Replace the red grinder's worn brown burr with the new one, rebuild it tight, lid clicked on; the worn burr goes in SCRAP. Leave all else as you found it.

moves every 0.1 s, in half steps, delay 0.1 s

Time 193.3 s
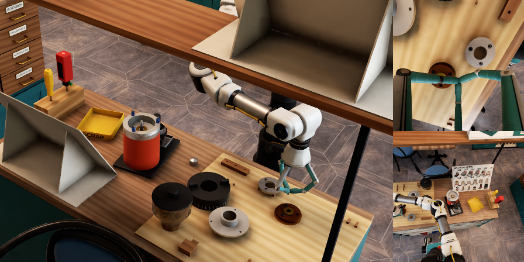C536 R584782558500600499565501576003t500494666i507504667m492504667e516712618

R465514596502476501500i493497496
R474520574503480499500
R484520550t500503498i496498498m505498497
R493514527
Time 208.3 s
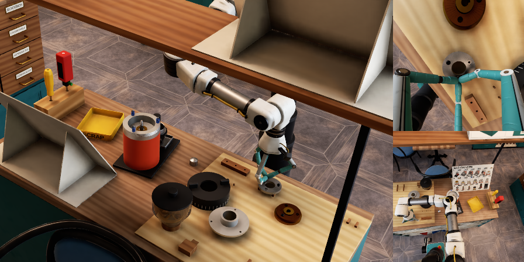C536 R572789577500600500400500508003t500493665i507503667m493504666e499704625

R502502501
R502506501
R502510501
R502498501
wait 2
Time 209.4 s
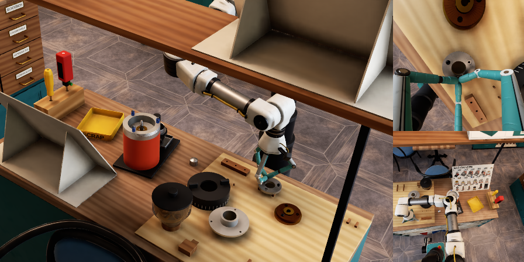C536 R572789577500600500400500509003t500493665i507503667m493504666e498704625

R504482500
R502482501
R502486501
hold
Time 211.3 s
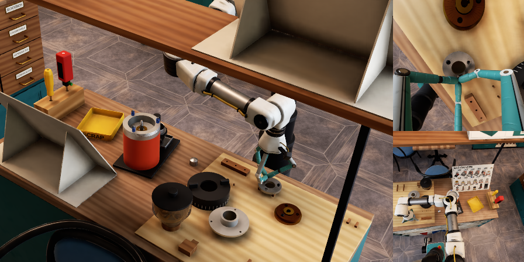C536 R572789577500600500400500509003t500493665i507503667m493504666e498704625

R502498501
hold
hold
hold
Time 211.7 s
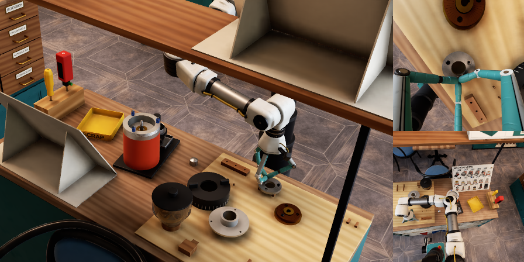C536 R572789577500600500400500509003t500493665i507503667m493504666e498704625

hold
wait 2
R502502501
R502506501
R502510501
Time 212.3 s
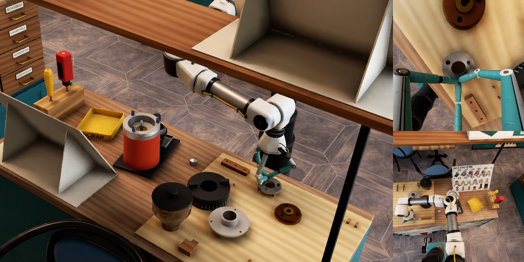C536 R572789577500600500400500508003t500493665i507503667m493504666e498704625

R502498501
hold
hold
hold
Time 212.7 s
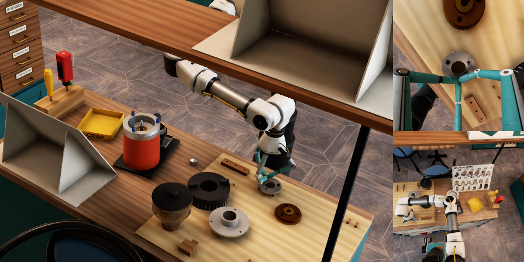C536 R572789577500600500400500508003t500493665i507503667m493504666e498704625

hold
hold
hold
R504502502
R504506502
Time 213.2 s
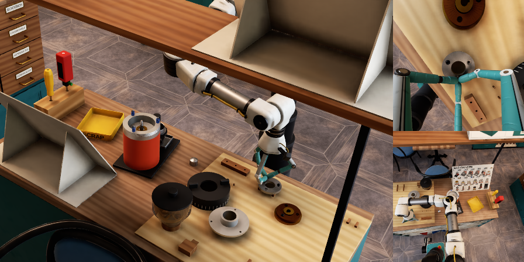C536 R572789577500600500400500509003t500493665i507503667m493504666e498704625

R504510502
R502498501
hold
hold
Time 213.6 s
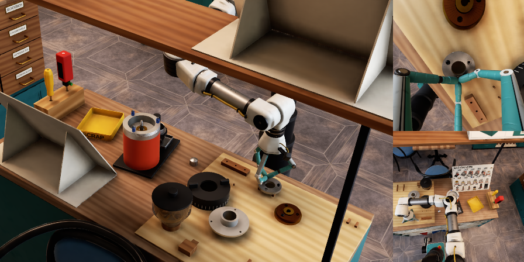C536 R572789577500600500400500509003t500493665i507503667m493504666e498704625

hold
hold
hold
R502494501
R504488502t500504499i495495497m506496496
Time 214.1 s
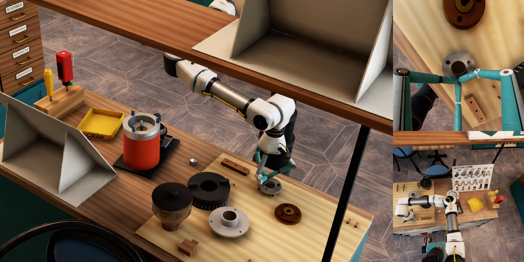C536 R572789577500600500400500508003t500493665i507503667m493504666e498704625

R504482500
R504480500
hold
hold
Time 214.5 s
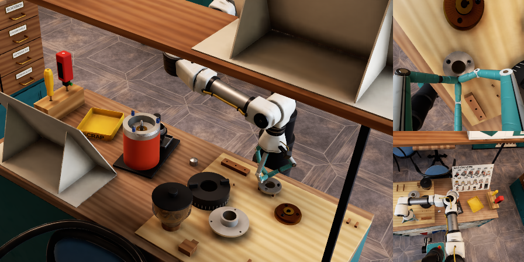C536 R572787577500600500400500508003t500493666i508502667m493503666e498703625

R502496501
Rt500505497i494497497
hold
hold
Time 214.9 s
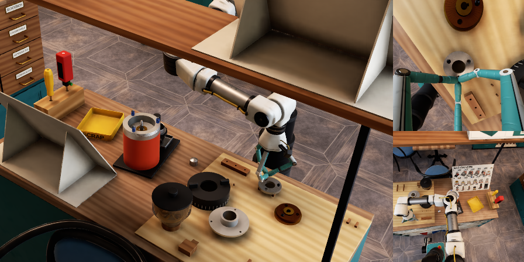C536 R572786577500600500400500508003t500493666i508502667m493503666e498703625

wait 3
R502500501
R502506501
R502510501
R502512501t500506496m505496498
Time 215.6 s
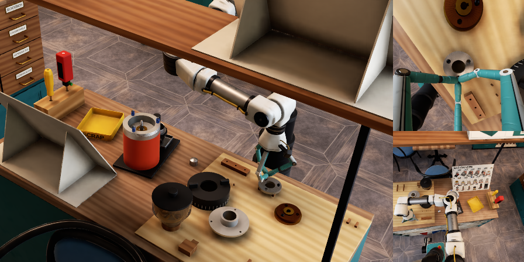C536 R572787577500600500400500509003t500493666i508502667m493503666e498703625

R504512502
R504514502
R504514502
R502514501
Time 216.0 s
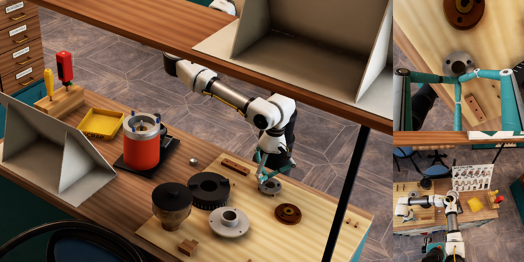C536 R572789577500600500400500508003t500493666i507502667m493503667e498704625

R502498501
hold
hold
hold
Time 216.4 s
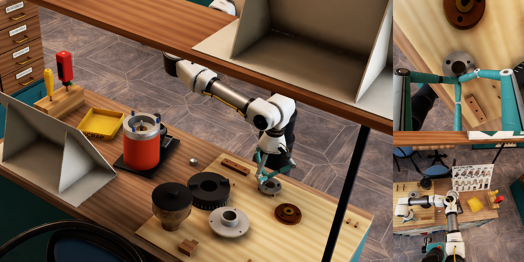C536 R572789577500600500400500509003t500493665i508503667m492503667e498704625

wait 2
R502500501
R502504501
R502508501
R502512501
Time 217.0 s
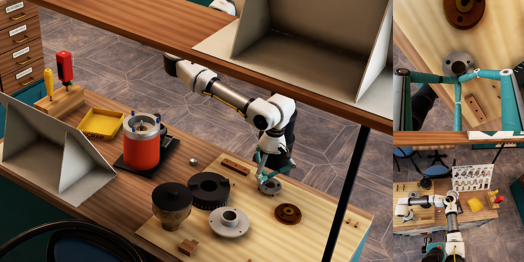C536 R572789577500600500400500508003t500493665i508502667m492503667e498704625

R502498501
hold
hold
hold
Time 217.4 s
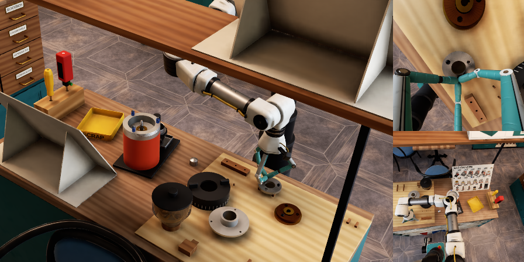C536 R572789577500600500400500508003t500493665i508503667m492503667e498704625

Ri494497497m506496496
hold
R503500499
R502504501t500504498i495498498m505497497
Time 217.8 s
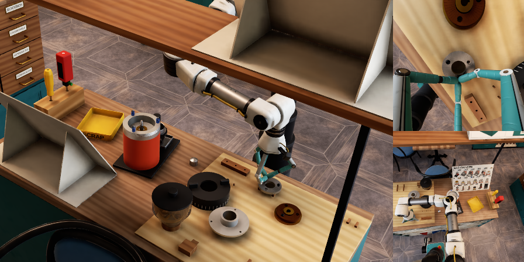C536 R572789577500600500400500509003t500493665i508503667m493503667e498704625

R502508501t500503499i497498499m504498498
R502512501t500503498i496498498
R502498501t500504498i495497498m506497497
Ri495497498
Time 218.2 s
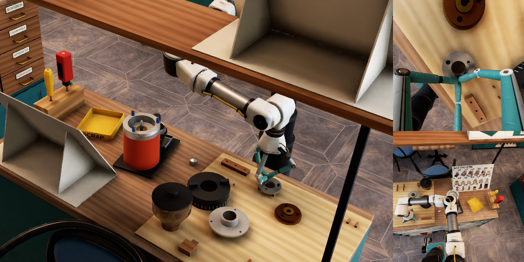C536 R572789577500600500400500509003t500493665i508503667m492504666e498704625

hold
hold
hold
hold
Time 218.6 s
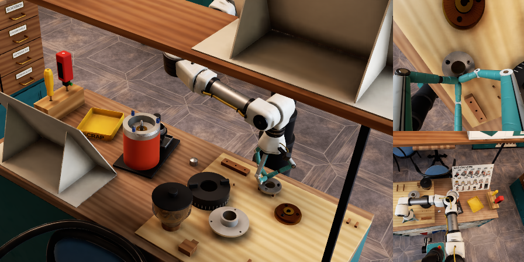C536 R571789577500600500400500509003t500493665i508503667m493504667e498704625

R504494502
R504488502
R504482502
R503482499
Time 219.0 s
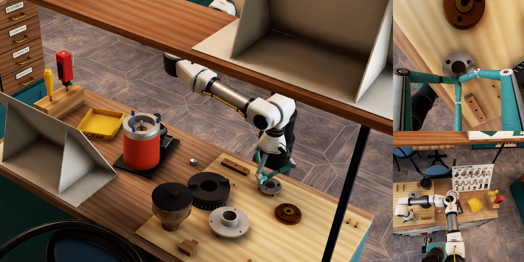C536 R572788577500600500400500508003t500493665i508503667m493504667e498704625

R503486499
hold
hold
hold
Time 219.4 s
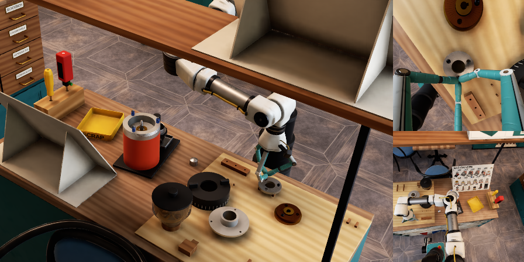C536 R572786577500600500400500509003t500493665i508503667m493504667e498703625

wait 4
R502500501
R502506501
R502510501i494498496
R502514501
R504514502
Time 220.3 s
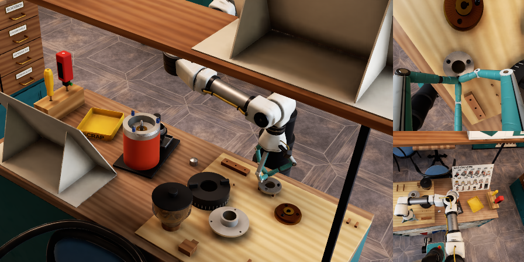C536 R572787577500600500400500509003t500493665i508503667m493504667e498703625

R504514502t500502499i496498497m504497497
R504514502
R502514501i496499498
R502498501t500503499i495498498m505497498
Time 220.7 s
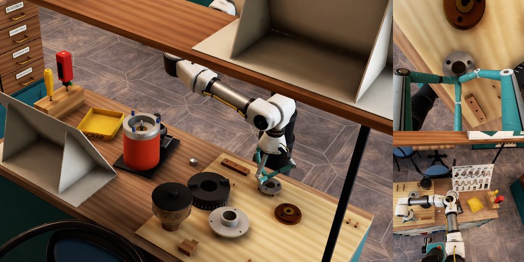C536 R572789577500600500400500509003t500493665i508503666m493504666e498704625

hold
Rm505496498
hold
hold
